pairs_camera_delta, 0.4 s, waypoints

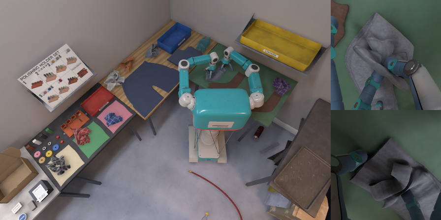R 614 -456 1900, 8 45 89, -64 71 -30, 64, tips 0 -39 123, 96 0 108, 0 39 123, -93 0 111. L 445 -374 1807, 6 45 89, -99 -10 12, 2, tips 0 7 124, 76 0 122, 0 -9 122, -83 0 119. Base. Camera 2350, -8 -45 -89

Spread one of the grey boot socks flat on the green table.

R: position x=+1 y=+1 z=+3 rotation rx=+0.2 ry=+0.3 rz=-0.1 grip=+1 thumb thumb_x=+0 thumb_y=+0 thumb_z=+0 index index_x=+0 index_y=+0 index_z=+0 middle middle_x=+0 middle_y=+1 middle_z=+1 ring ring_x=-3 ring_y=+0 ring_z=-3 | L: position x=+15 y=-1 z=+3 rotation rx=+0.2 ry=-0.5 rz=-1.3 grip=-2 thumb thumb_x=+0 thumb_y=-26 thumb_z=-20 index index_x=+0 index_y=+0 index_z=+1 middle middle_x=+0 middle_y=+33 middle_z=-28 ring ring_x=+0 ring_y=+0 ring_z=+0
